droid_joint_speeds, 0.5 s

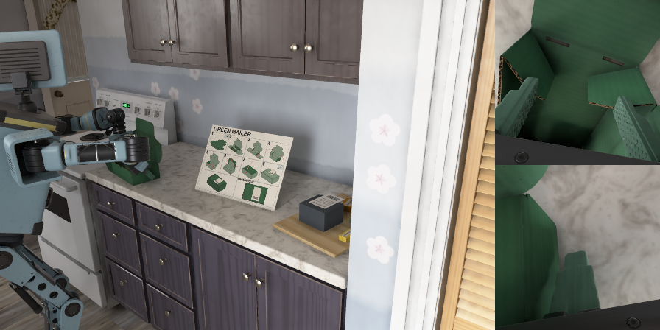R joints 112 32 -107 115 -136 70 -88, 534 -94 31, 61 8 -79, 10 -99 -3, 0. L joints 95 35 -68 99 -97 92 -22, 512 132 78, 3 -22 -97, 99 14 0, 76. Torso joints 445. Base. Camera -256 -1856 765, 57 74 -35, 78 -62 -3

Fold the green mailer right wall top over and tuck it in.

[-0.03, -0.01, -0.01, -0.02, -0.04, -0.01, 0.02, 0.87, 0.00, 0.00, 0.00, 0.00, 0.00, 0.00, 0.00, 0.31, -0.001, 0.000, 0.000, 0.000]
